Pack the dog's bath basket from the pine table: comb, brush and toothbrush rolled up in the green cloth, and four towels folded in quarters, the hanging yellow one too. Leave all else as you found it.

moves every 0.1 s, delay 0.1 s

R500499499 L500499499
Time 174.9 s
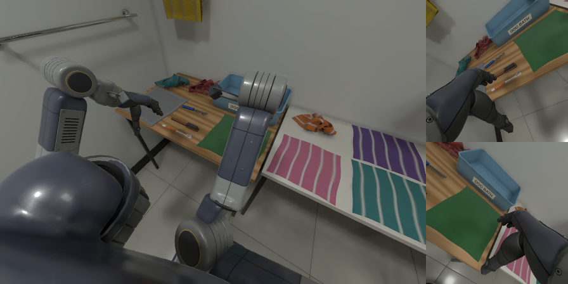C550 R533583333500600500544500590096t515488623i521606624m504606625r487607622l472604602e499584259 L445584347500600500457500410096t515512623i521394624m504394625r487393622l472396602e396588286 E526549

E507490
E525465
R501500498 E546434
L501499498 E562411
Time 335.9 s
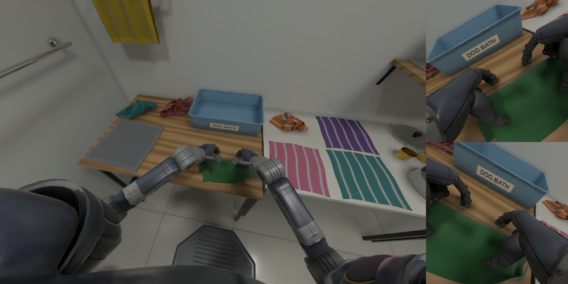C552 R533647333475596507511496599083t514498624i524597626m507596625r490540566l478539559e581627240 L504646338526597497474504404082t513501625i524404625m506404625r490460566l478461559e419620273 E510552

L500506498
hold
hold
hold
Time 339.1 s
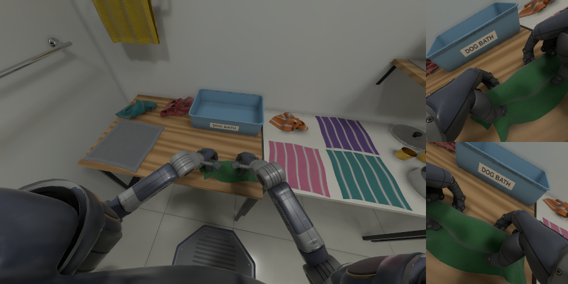C552 R533648330475597507511496599055t515508624i524578626m507578625r490540566l479539559e579628236 L502648333526597497474504404036t516478624i524426625m506429624r490460560l479460554e417620269 E510552

Ri500495500m500495500 Lt500493499m500504500r500499498l500499498
Ri500494500m500495500 Li499506500
Ri500494500m500495500 Lt500493499i499506500m500503500r500499498l500499499
Ri500494500m500494500 Li499507500l500499499
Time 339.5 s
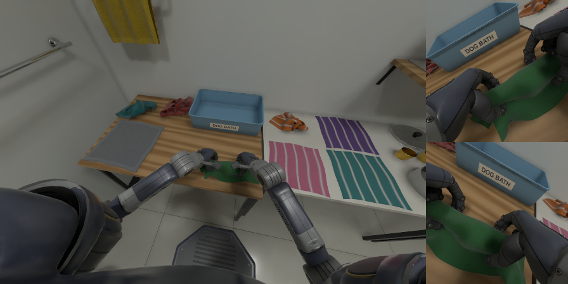C552 R533648330475597507511496599052t515506624i524574626m507573626r490540566l479539559e579628236 L502648333526597497474504404032t516476624i524427625m506432624r490459557l478459552e417620269 E510552

Ri500493500m500494500 Lt500492499i500507499m500503500r499499499
Ri500492499m500494499 Li500508499r499498499
Ri500492499m499493499 Lm500503499
Rt499503500i499491499m499493499 Lt500491498
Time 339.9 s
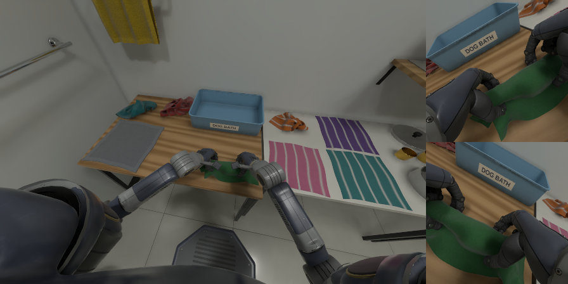C552 R533648330475597507511496599050t516503624i524569626m507568626r490540566l479539559e579628236 L502648333526597497474504404029t516475624i524428626m506435624r490457556l478458551e417620269 E510552

Rt499503500i499497499 Li499508498m500502499
Rm500494499 Lm500502500
Rm500496499
Rt500508500i500494499r500500499
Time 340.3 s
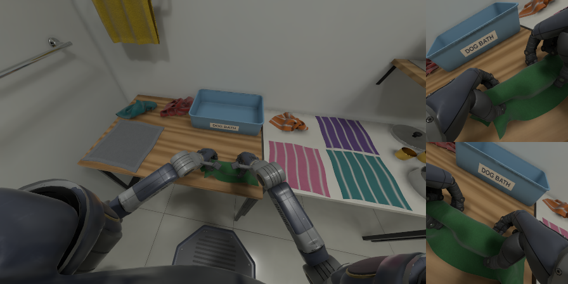C552 R533648330475596507511496599052t516501624i524568626m506567626r490540566l479539559e579628236 L502648333526597497474504404026t516474624i524429625m506436624r490457556l478458551e417620269 E510552

Rt500513501i499492499m500494498r500500497l500500498
Rt500516500i499490498m500493497
Rr500500497l501500497 Lt500493499
Rr500500497
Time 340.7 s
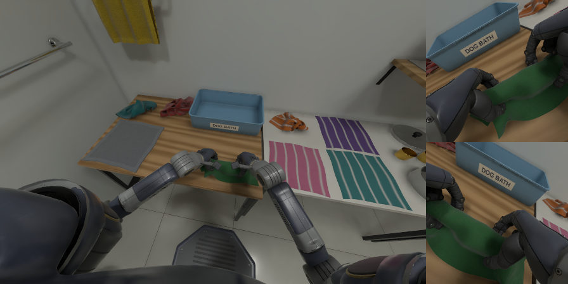C552 R533648330475596507511496599050t516502624i524567626m507567626r490540563l479539557e579628236 L502648333526597497474504404025t516474623i524431625m506436624r490457556l478458551e417620269 E510552

Rr500500497l501501498
Rr500500497l500500498 Lt500492498
Rr500500497l500500498
Rl500500498
Rr500501498l500501498
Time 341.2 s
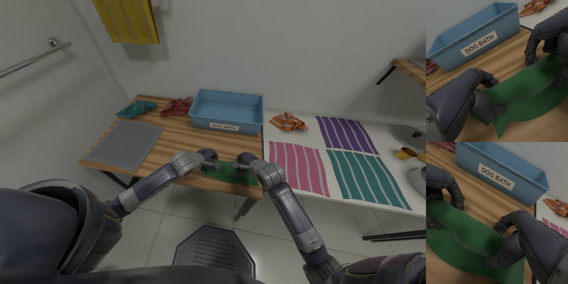C552 R533648330475596507511496599050t516502624i524567626m507567626r490540559l479540554e579628236 L502648333526597497474504404026t516474624i524430625m506436624r490457556l478458551e417620269 E510552

Rr500501498l500501498
hold
Rr500501499l500501499
Rl500501499
Rr499502499
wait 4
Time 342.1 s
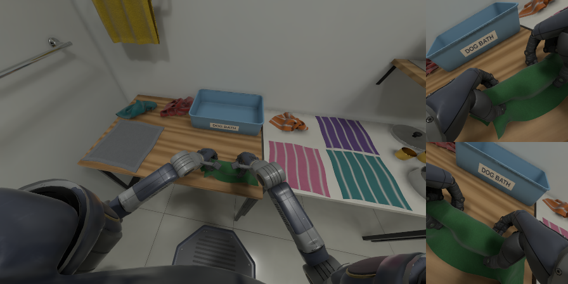C552 R533648330475596507511496599050t516502624i524567626m507567626r490542556l478542551e579628236 L502648333526597497474504404026t516474624i524430625m506436624r490457556l478458551e417620269 E510552

hold
hold
hold
hold
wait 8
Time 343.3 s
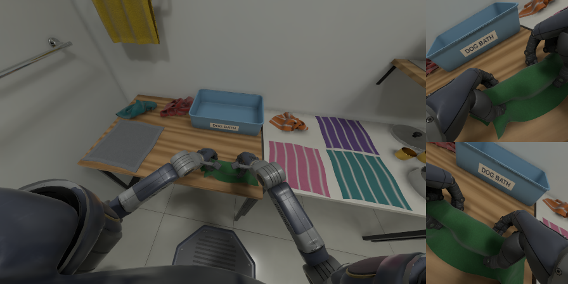C552 R533648330475596507511496599050t516502624i524567626m507567626r490542556l478542551e579628236 L502648333526597497474504404026t516474624i524430625m506436624r490457556l478458551e417620269 E510552

hold
hold
hold
hold
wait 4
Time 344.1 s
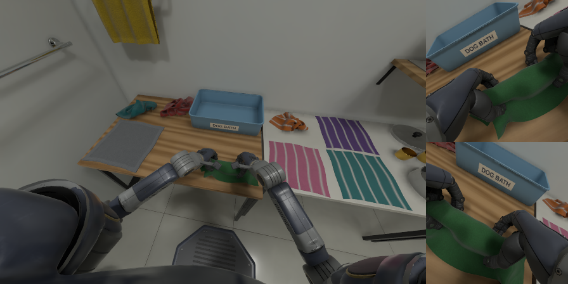C552 R533648330475596507511496599050t516502624i524567626m507567626r490542556l478542551e579628236 L502648333526597497474504404026t516474624i524430625m506436624r490457556l478458551e417620269 E510552

hold
R500499499 L500497499
R500497499 L500496499
R500495499 L500495500
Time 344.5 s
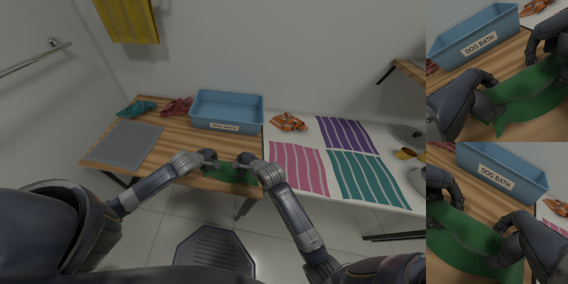C552 R533647330475596507511496599050t517502624i524567626m507567626r490542556l478542551e579628236 L502648333526597497474504404026t516475624i524430625m506436624r490457556l478458551e417620269 E510552

R500494500 L500493500
R500492500 L499492500
R500491500 L500492500501500500500
R500492500503500499500t499512500i499492499m499494499 L500491500503500499500i500504500m500501500
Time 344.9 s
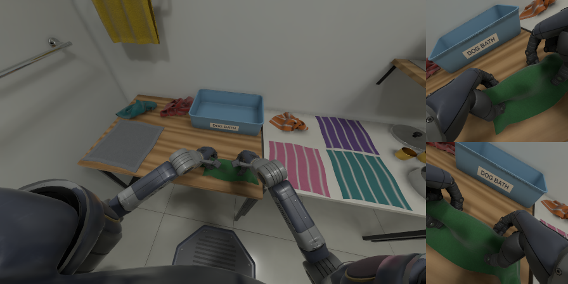C552 R533645330475597507511496599035t516511624i523561625m506562624r490542556l478542551e580628237 L502645333526597498474505404019t516470623i523434624m506437624r490457556l478458551e417620270 E510552

R500490500506500499500t499505500i500495500m500495500 L500490500505500499500t500497500
R500488500507500499500t499501500m500497501r500500501l501500501 L500489500507500499500t500500501i500500501m500500501r500500501
R500487501507500499500t499502500i500496500m500497501r500500502l501499502 L500488501507500498500t500499500i500501500m500501500l501501501
R500486503507499499500t500504500i500495500m500496501r500499503l501499503 L500488503507500498500t500496500i500503500m500502500
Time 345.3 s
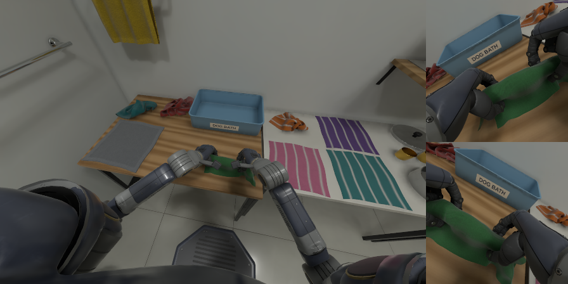C552 R533640331476596515511488599026t515515624i524557625m506557624r490542557l478542552e579628236 L502641334527596506474513404018t515469623i523435625m506437625r490457556l478458551e416620269 E510552

R501486504507500499500i500495500m500496500 L501487504507500499500t500495499i500504499m500503499
R500485504507500499500t500506500i499493499m500496500 L501485504507500499500t500494499i500504499m500503499
R500485503506500499500t500508499i499492498m500496499r500500501 L501485503506500499500t501493498i499505499m500504499r500500499l500499499
R500490501504500499500 L500491502504500499500
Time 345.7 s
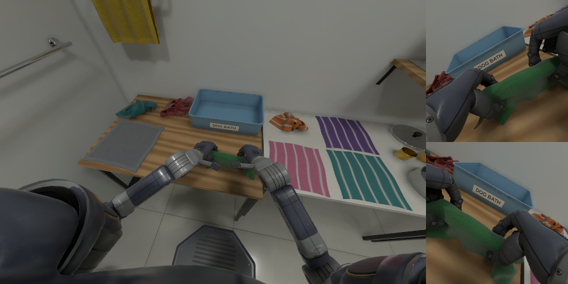C552 R533634333478594524510478597025t515514625i524557626m506552625r490541559l479541554e578628235 L503635336529595515474523406015t515468623i524437625m506439624r490457557l479459552e416620268 E510552

Rt501510499i498491498m500497499 L500497500
Rt501511499m500497499r500500499 Lt501493498
Rt501512499i497490497m500497499l500500499
Rt501512499i498490497m500496499r500501498l500501498 Lm500503499
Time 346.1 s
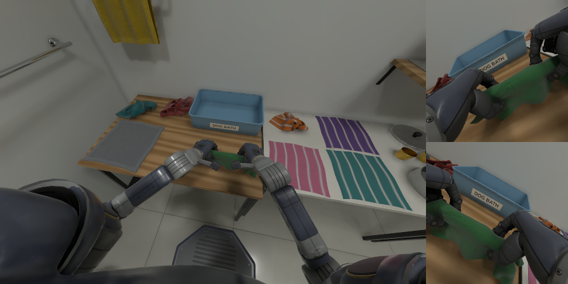C552 R533632334478594527510475596020t515517624i525555627m506549624r490542560l479541554e578628236 L503633337530594517475525407014t516468623i523439625m506440624r490457556l478458551e416620267 E510552

Rt501513498i498489496r500501498
Rt501514498m499496499r500501498l500501498
Ri497488496r500501498 L500500499
hold
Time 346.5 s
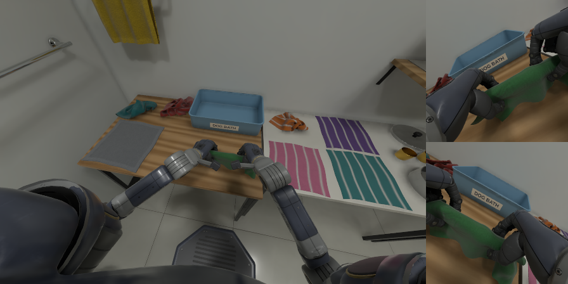C552 R533632334478594526511475596018t515518624i526554627m506547624r490543557l478542552e578628236 L503633337530594517475525407013t516468623i523439625m506440624r490457556l478458551e416620267 E510552

hold
Rm500497499
Rt501515498
Ri495487496
hold
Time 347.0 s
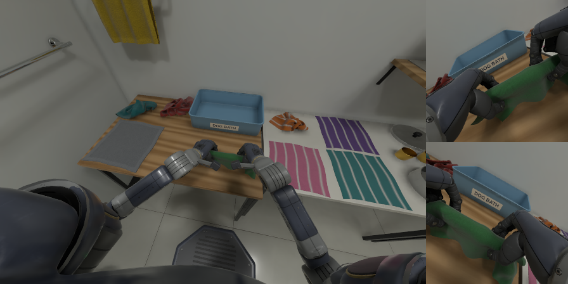C552 R533632334478594526511475596018t514518624i527555627m506546624r490543556l478542551e578628236 L503634337530594517475525407013t516468623i523439625m506440624r490457556l478458551e416620267 E510552

hold
Li500503499
hold
hold
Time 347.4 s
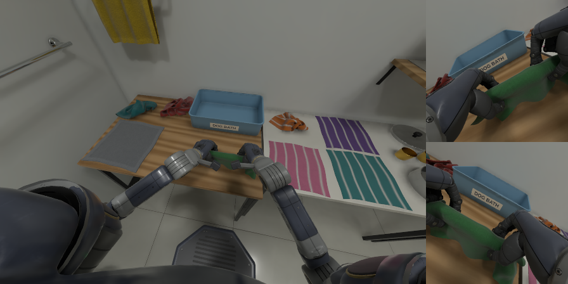C552 R533632334478594526511475596019t513517624i526556627m506546624r490543556l478542551e578628236 L503634337530594517475525407013t516468623i523439625m506440624r490457556l478458551e416620267 E510552

hold
hold
hold
hold
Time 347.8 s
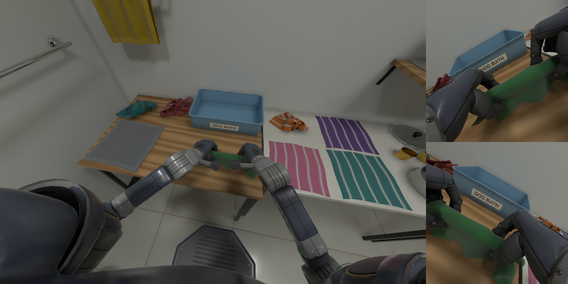C552 R533632334478594526511475596019t513517625i526555627m506546624r490543556l478542551e578628236 L503634337530594517475525407013t516468623i523439625m506440624r490457556l478458551e416620267 E510552

Lt500493498
hold
hold
hold
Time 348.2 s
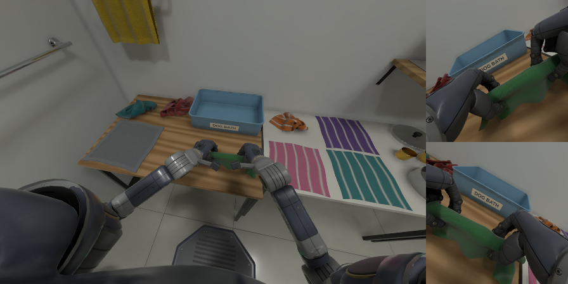C552 R533632334478594526511475596019t513517624i526555627m506546624r490543556l478542551e578628235 L503634337530594517475525407013t516468623i523439625m506441624r490457556l478458551e416620267 E510552

hold
hold
hold
hold
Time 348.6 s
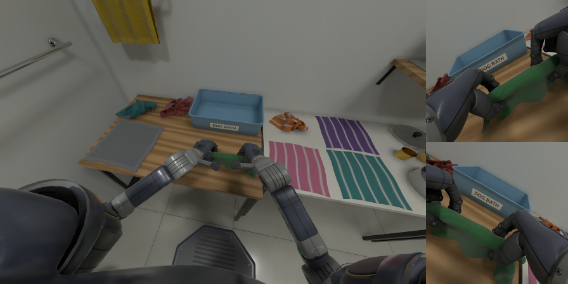C552 R533632334478594526511475596018t513517624i526555627m506546624r490543556l478542551e578628235 L503634337530594517475525407013t516468623i523438625m506441624r490457556l478458551e416620267 E510552

hold
hold
hold
hold
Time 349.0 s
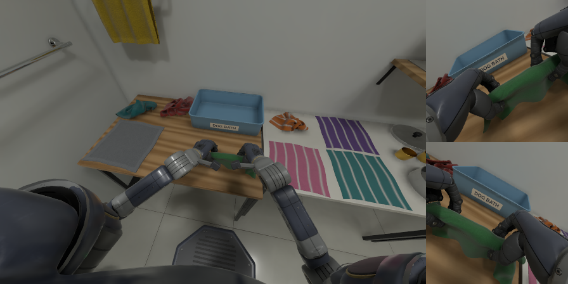C552 R533632334478594526511475596018t513517624i526555627m506546624r490543556l478542551e578628236 L503634337530594517475525407013t516468623i523438625m506441624r490457556l478458551e416620267 E510552

hold
hold
hold
hold
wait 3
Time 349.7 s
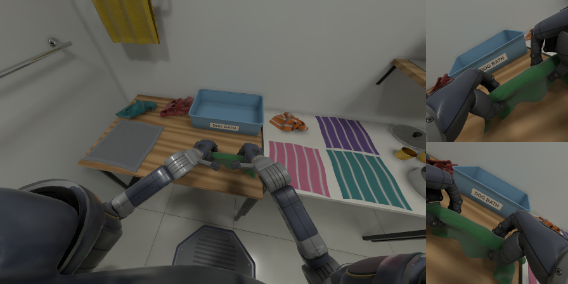C552 R533632334478594526511475596018t513517624i526555627m506546624r490543556l478542551e578628236 L503634337530594517475525407013t516468623i523438625m506441624r490457556l478458551e416620267 E510552

hold
hold
hold
hold
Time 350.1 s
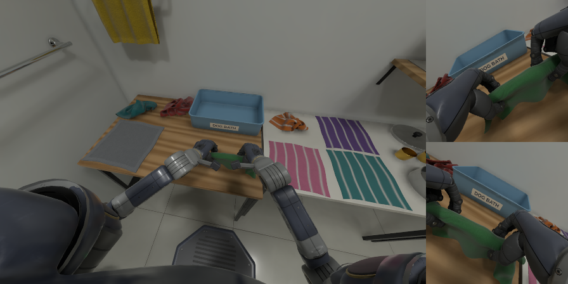C552 R533632334478594527511475596018t513517624i526555627m506546624r490543556l478542551e578628236 L503634337530594517475525407013t516468623i523438625m506441624r490457556l478458551e416620267 E510552

hold
hold
hold
hold
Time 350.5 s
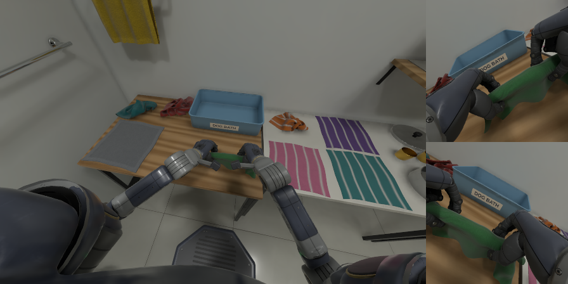C552 R533632334478594527511475596018t513517624i526555627m506546624r490543556l478542551e578628235 L503634337530594517475525407013t516468623i523438625m506441624r490457556l478458551e416620267 E510552

hold
hold
hold
hold
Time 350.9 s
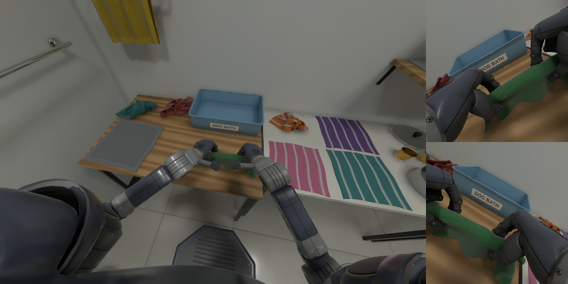C552 R533632334478594526511475596018t513517624i526555627m506546624r490543556l478542551e578628235 L503634337530594517475525407013t516468623i523438625m506441624r490457556l478458551e416620267 E510552

hold
hold
Lm500502499
hold
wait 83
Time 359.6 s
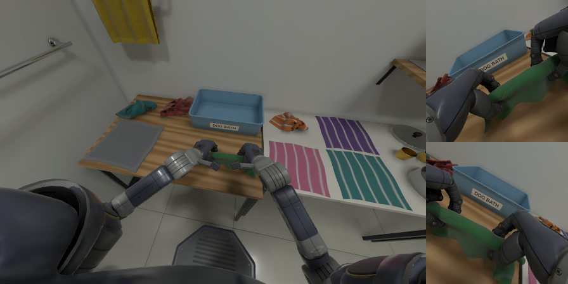C552 R533632334478594526511475596018t513517624i526555627m506546624r490543556l478542551e578628235 L503634337530594517475525407013t516468623i523438625m506441624r490457556l478458551e416620267 E510552

hold
R501492502501499499500e506498508 L501492502501500500500
R502485506502499499500e509496515 L502485506
R503482507e510495518 L503482507502500500500
R503482507502500500500e511494519 L502482507
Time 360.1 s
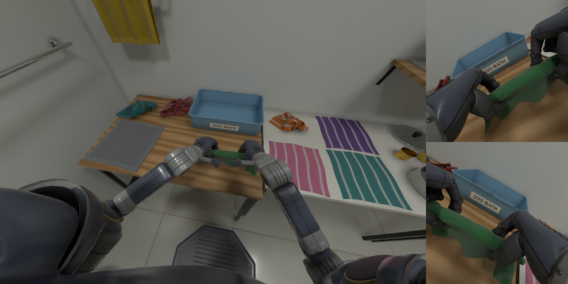C552 R534629336479594528510474596018t513517624i526555627m506546624r490543556l478542551e580628239 L503630339530594518475526407013t516468623i523438625m506441624r490457556l478458551e417620269 E510552

R502481506502500500500e512493519 L502481506502500499500
R502481506502500499500e512492519 L503481506503500499500
R502481506503500499500e511492518 L502482507
R502482507 L502482507502500500500
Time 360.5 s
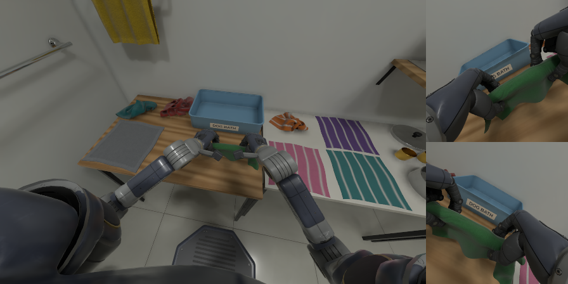C552 R535621339479593530510471595018t513517624i526555627m506546624r490543556l478542551e585625247 L504622342530593521475530408013t516468623i523438625m506441624r490457556l478458551e419619275 E510552

R502482507502500500500 L502482507502500500500
R502482506502499500500 L502481506503500499500e499491517
R503482506502499500500 L503482506
R503482506502500499500i496487496 L503482507502500500500
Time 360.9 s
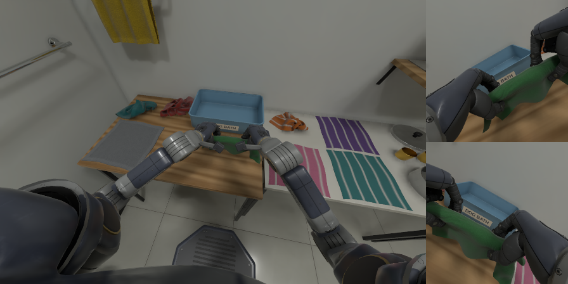C552 R536613342479592533509468594018t513517624i526555627m506546624r490543556l478542551e589621254 L505614345531592524475533409013t516468623i523438625m506441624r490457556l478458551e419616283 E510552

R502482507502500499500 L502482507502500500500
R502483506502500500500 L502483506502500499500
R501489503502500500500 L501489503
hold
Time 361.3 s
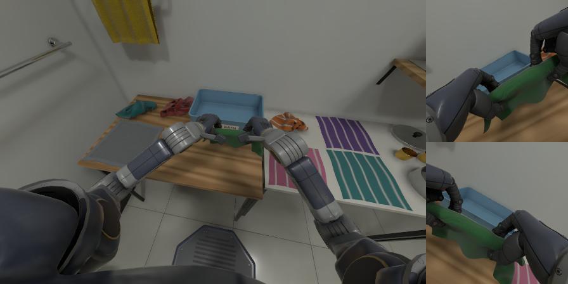C552 R537606346480591536510466593018t513517624i526554627m506546624r490543556l478542551e591617261 L506607349532591527475535410013t516468623i523438625m506441624r490457556l478458551e420612290 E510552

hold
hold
hold
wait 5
B502501500
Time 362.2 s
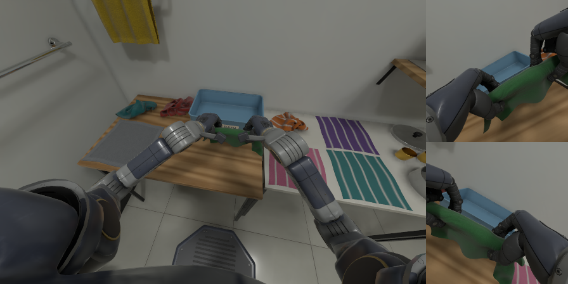C552 R537605346480591536510465593018t513517624i526554627m506546624r490543556l478542551e592617262 L506607349532591527475535410013t516468623i523438625m506441624r490457556l478458551e420612291 E510552

B509506500
B521515501
B533523501
B542529501
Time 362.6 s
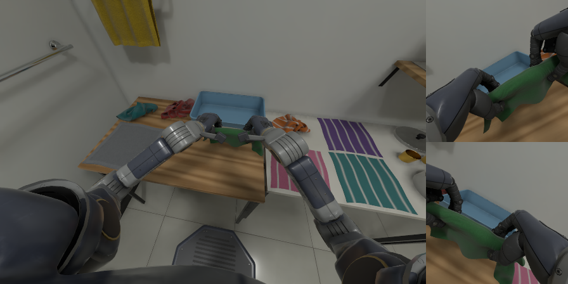C552 R537605347479591537510464593018t513517624i526554627m506546624r490543556l478542551e591617262 L506606350531591527475535410013t516468623i523438625m506441624r490457556l478458551e420612291 E510552

B547532501
B549533501
B546531501
B539526501
